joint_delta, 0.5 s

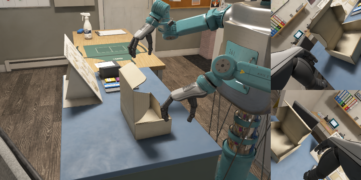R joints 64 44 -40 117 53 -96 39, 505 -205 1094, 0 0 -100, 98 21 0, 70, tips 15 4 125, 21 90 126, 4 89 125. L joints 72 59 -72 119 50 -62 44, 506 214 1001, 8 -2 -100, -94 33 -8, 61, tips 15 -9 124, 21 -85 125, 4 -85 125. Torso joints 341. Base. Camera 819 800 1430, -24 -86 -45, -96 27 0

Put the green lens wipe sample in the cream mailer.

R500499500500500499501501i500500500m501500500 L499500500498501503499501t500500500i500500500m500500500 B516392584
